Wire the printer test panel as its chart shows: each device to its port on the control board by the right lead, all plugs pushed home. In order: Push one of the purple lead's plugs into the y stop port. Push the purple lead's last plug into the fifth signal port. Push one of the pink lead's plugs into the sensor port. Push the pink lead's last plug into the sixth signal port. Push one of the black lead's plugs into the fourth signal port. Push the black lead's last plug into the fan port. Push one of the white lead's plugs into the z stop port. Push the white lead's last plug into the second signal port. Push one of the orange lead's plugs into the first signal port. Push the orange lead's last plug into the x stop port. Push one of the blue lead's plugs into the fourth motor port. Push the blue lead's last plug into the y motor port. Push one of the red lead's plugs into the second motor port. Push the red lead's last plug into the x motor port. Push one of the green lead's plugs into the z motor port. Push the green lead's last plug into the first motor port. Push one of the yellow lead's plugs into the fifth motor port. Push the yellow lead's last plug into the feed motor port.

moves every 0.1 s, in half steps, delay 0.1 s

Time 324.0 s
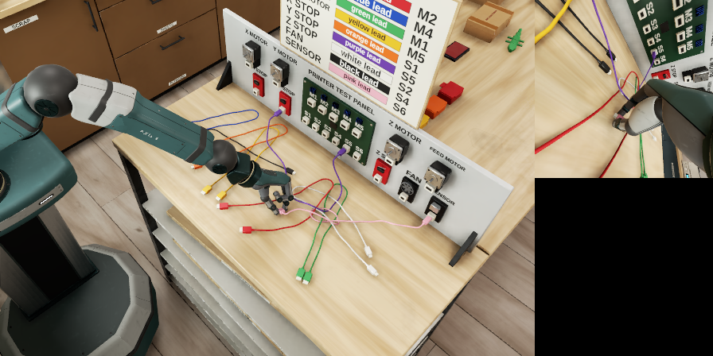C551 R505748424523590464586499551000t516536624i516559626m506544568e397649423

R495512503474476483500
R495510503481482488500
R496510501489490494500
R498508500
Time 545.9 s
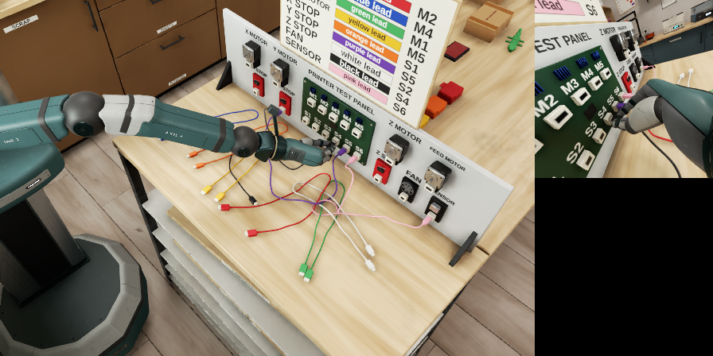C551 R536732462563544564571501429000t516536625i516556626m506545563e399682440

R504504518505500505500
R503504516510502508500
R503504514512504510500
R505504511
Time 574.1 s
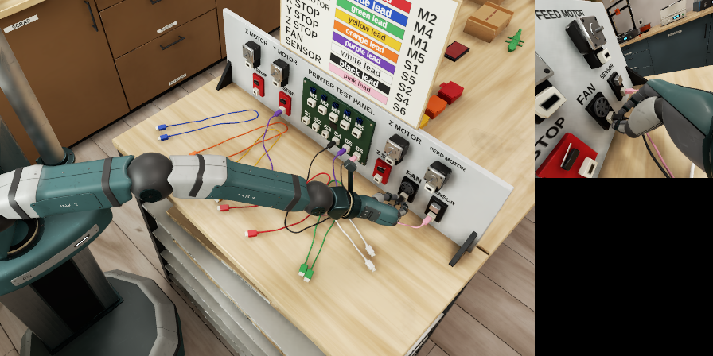C551 R576738422560547565570508429007t515532624i515562625m507545563e440685399

Ri500499500m499500505
Rt500501500m500500503
R498500500m500500502
R498500502m500500502
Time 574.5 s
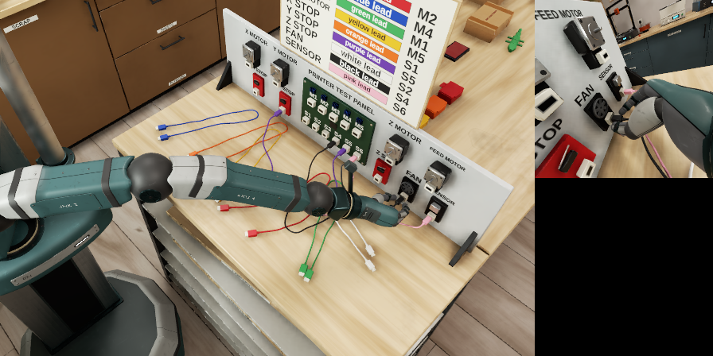C551 R576738421560547564569509429009t515530624i515563625m506544569e440686399

R498498500
R490490494m500500502
R482480485500502500500t500496500i500504500m500500502
R475472481m500500502
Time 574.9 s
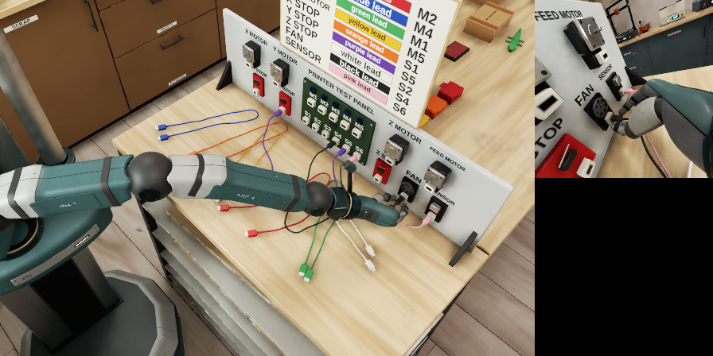C551 R575737421561547564569509428007t515531624i515563625m506543571e439683399

R468468476498502500500m500500502
R454460475496502501500
R438450477491498504500
R425446492474488512500
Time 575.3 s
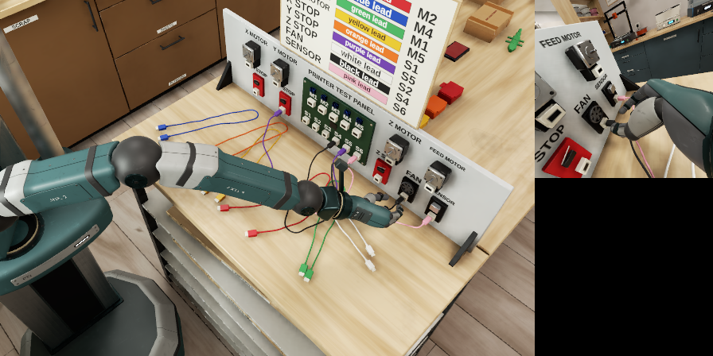C551 R569731416562547563568508427013t515527624i515567625m506543574e436669397

R418448510459478519500
R415460523451468521500
R416472526448464524500
R418486528448460524500
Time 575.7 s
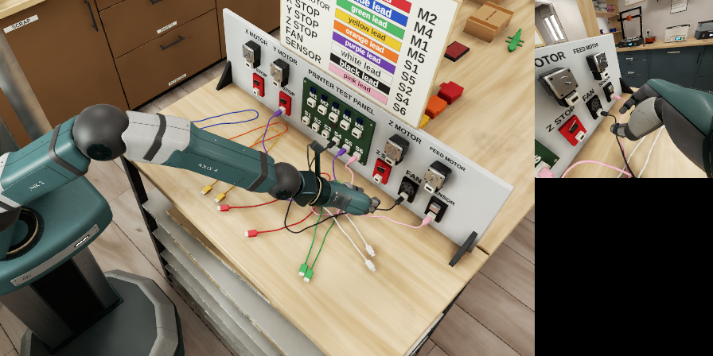C551 R551721415548568556577497437013t515527624i515567625m506543574e425648397

R421498532450456523500
R421506533452454525500
R426506535454452524500
R435506530460454521500
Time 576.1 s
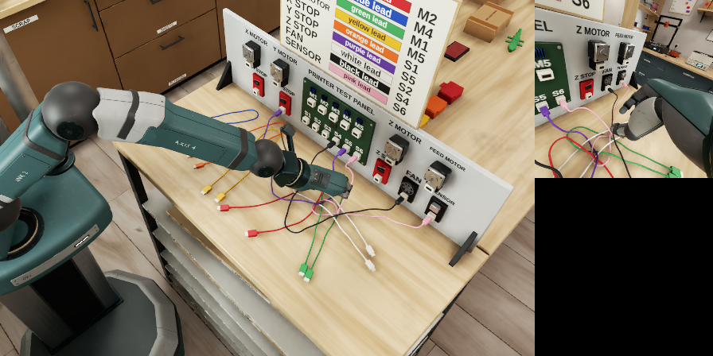C551 R534721420522590537593492465013t515527624i515567625m506543574e416638398

R445506528467460517500
R460504521476470513500
R472502514485480507500
R486502509493488504500
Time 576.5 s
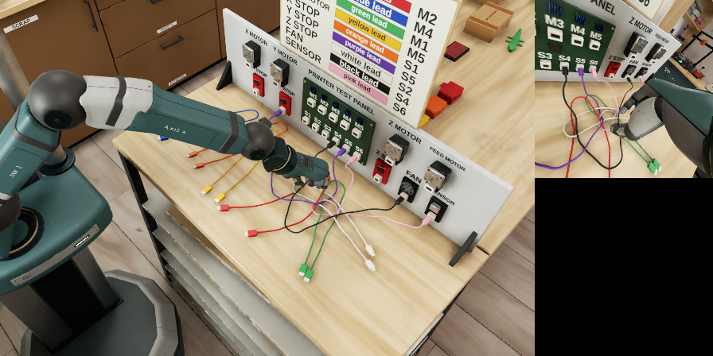C551 R521723424503598517600498493013t515527624i515567625m506543574e412635400

hold
hold
hold
hold
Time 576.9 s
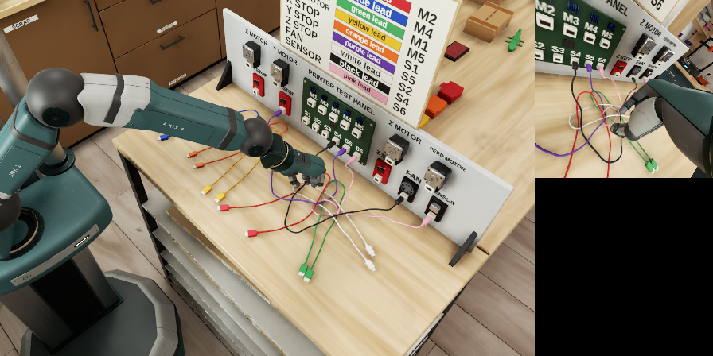C551 R519723425501599514600500499013t515527624i515567625m506543574e411634401

B504500500
B512500500
R502500498 B522500500
B531500501
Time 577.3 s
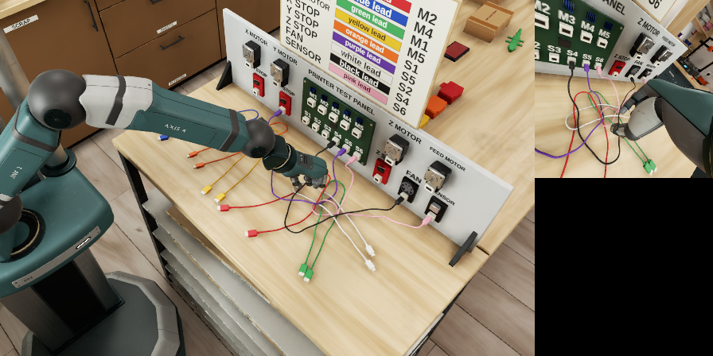C551 R521723422501599514600499498013t515527624i515567625m506543574e412634399

B539500501
B546500501
B553500501
B559500501
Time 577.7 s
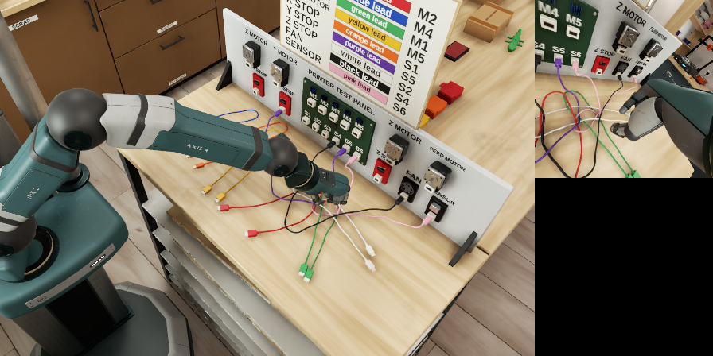C551 R533723410501599514600499498013t515527624i515567625m506543574e423634388

B564500501
B568500501
B571500501
B572500500
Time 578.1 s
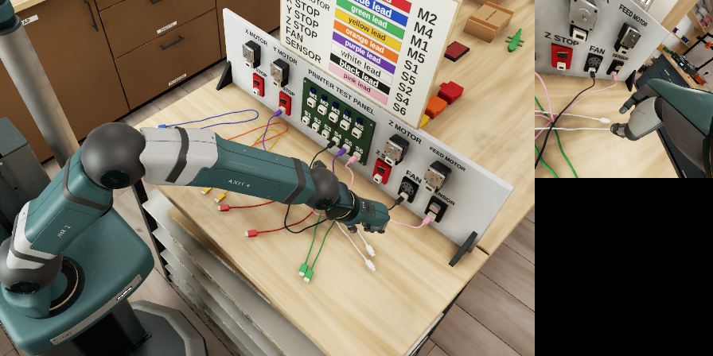C551 R552723390501599514600499499013t515527624i515567625m506543574e441634369

B572500500
B571500500
B570500500
B567500500
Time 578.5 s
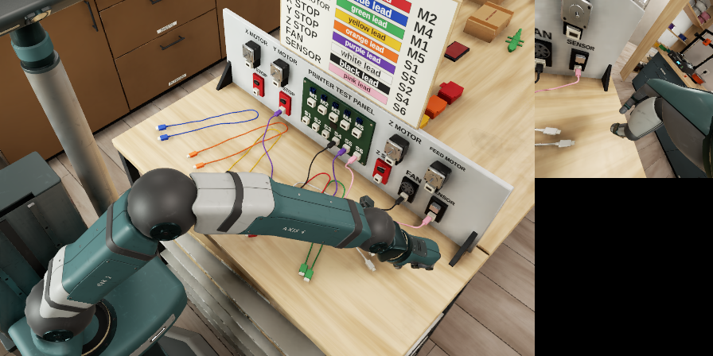C551 R573723369501599514600500499013t515527624i515567625m506543574e462634347

B562500500
B557500500
B551500500
B543500500
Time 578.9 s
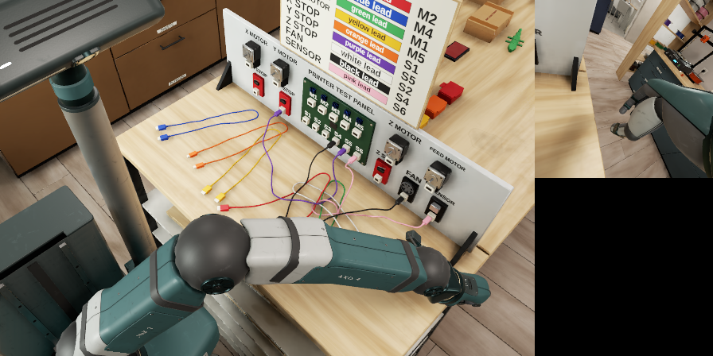C551 R589723352501599514600500499013t515527624i515567625m506543574e481634328

B535500500
B527500500
B518500500
B509500500
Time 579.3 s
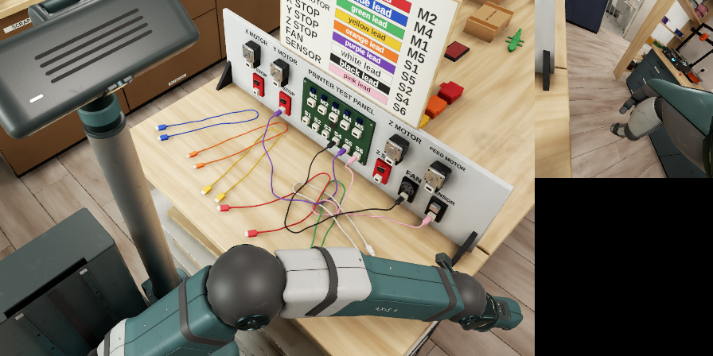C551 R601723340500599514600500499013t515527624i515567625m506543574e491634317

hold
hold
hold
hold
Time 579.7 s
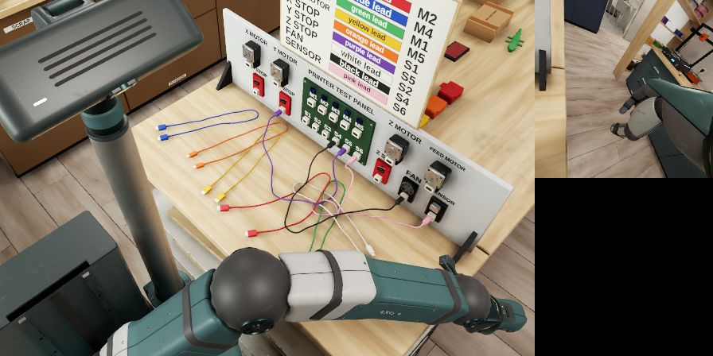C551 R601723340501599514600500499013t515527624i515567625m506543574e493634315

R488502513500498500500 B500500500
R473506528500494500500
R457512548500490500500
R442516564500486500500
